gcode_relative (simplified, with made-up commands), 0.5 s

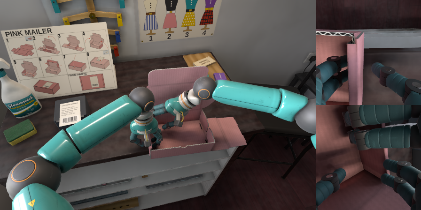R 560 75 70, 15 60 -78, 18 76 62, 53, tips 0 -42 146, 12 29 147, -12 26 146. L 501 129 35, -1 -2 -100, 7 100 -2, 24, tips 0 13 145, 12 -28 146, -12 -28 147. Base. Camera 139 172 662, 64 -15 -75, -21 -98 1

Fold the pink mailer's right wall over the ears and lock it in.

T1 G91 G1 X-0.1 Y0.2 Z8.0 A0.0 B0.0 C0.0 S64.0
T1 M100 (index) 0.0 16.0 1.2
T1 M100 (middle) 0.0 16.5 1.2
T2 G91 G1 X0.1 Y-0.1 Z1.1 A0.5 B0.0 C0.0 S39.8
T2 M100 (thumb) 0.0 2.7 0.4
T2 M100 (index) 0.0 6.1 0.1
T2 M100 (middle) 0.0 5.9 0.1
